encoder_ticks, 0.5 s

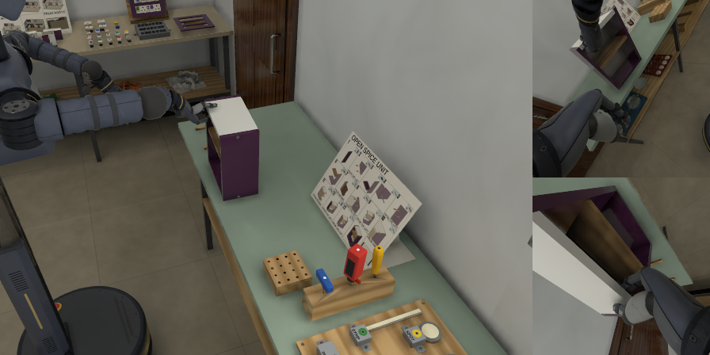R joints 87 2 -116 77 31 -57 -75, 688 57 1162, 100 9 1, 0 7 -100, 9, tips 14 35 123, 23 58 125, 7 59 125, -10 43 56, -22 42 51. L joints 14 76 -40 130 51 -45 20, 398 254 1082, 0 0 -100, -82 58 0, 0, tips 14 -43 123, 24 -50 125, 6 -51 126, -10 -41 61, -21 -40 55. Torso joints 926. Base. Camera 149 -1413 2086, 36 69 -63, 89 -45 1
3041,2070,726,2926,2402,1398,1196,9,14,35,123,23,58,125,7,59,125,-10,43,56,-22,42,51,2205,2911,1595,3527,2627,1540,2270,0,14,-43,123,24,-50,125,6,-51,126,-10,-41,61,-21,-40,55,926,0,0,2048

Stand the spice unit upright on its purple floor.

3012,2018,739,2847,2420,1381,1133,0,21,79,96,19,32,112,4,35,110,-11,43,56,-22,42,51,2200,2911,1593,3526,2621,1545,2272,0,15,-43,122,24,-48,125,6,-49,125,-10,-41,60,-21,-41,54,929,0,0,2048
